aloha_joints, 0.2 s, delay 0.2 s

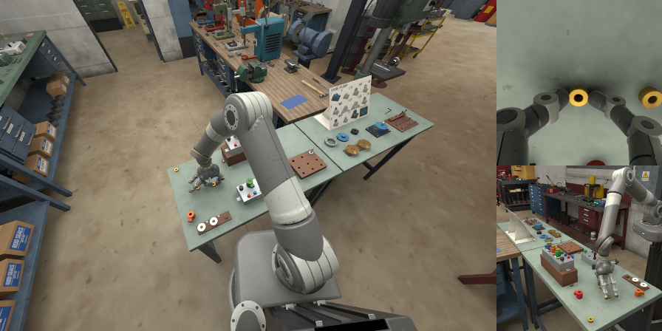R joints -19 51 20 99 -39 40 -51, 522 309 23, 1 -1 -100, -12 99 -1, 22, tips 0 -25 176, 30 125 157, 0 21 178, -30 125 156. Torso joints 867. Base. Camera 13 150 867, 59 -6 -81, -9 -100 0
[-0.332, 0.894, 0.341, 1.736, -0.683, 0.699, -0.897, 0.15, 0.000, -0.025, 0.176, 0.030, 0.125, 0.157, 0.000, 0.021, 0.178, -0.030, 0.125, 0.156, 0.867, 0.000, 0.000, 0.000]

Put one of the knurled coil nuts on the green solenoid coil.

[-0.328, 0.879, 0.348, 1.746, -0.683, 0.706, -0.908, 0.03, 0.000, -0.016, 0.173, 0.030, 0.116, 0.164, 0.000, 0.007, 0.173, -0.030, 0.117, 0.163, 0.867, 0.000, 0.000, 0.000]
